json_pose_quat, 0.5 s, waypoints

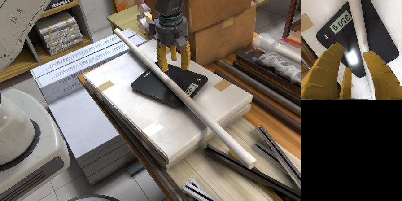R 555 -37 171, 0 0 -100, -98 22 0, 48. Camera 104 -540 664, 41 61 -68, 75 -65 -13
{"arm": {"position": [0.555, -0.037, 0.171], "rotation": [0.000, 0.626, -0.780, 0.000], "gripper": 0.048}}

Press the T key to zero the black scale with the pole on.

{"arm": {"position": [0.593, -0.095, 0.149], "rotation": [0.001, 0.626, -0.780, 0.000], "gripper": 0.000}}
